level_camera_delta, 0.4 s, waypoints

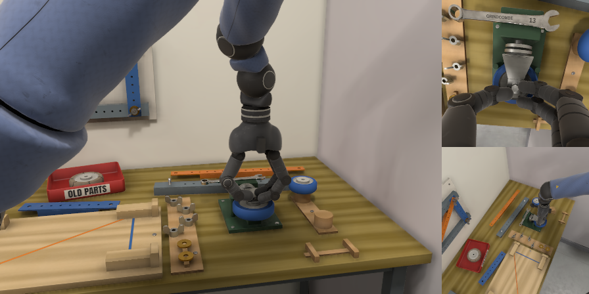R 68 366 774, 0 100 -1, 98 0 19, 6, tips 0 -15 159, 15 14 160, -15 13 160. Base. Camera 434, -1 30 95, 100 2 0

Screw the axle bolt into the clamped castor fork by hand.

R499500500500512500495t500503499i500496499m500496499 B500500500
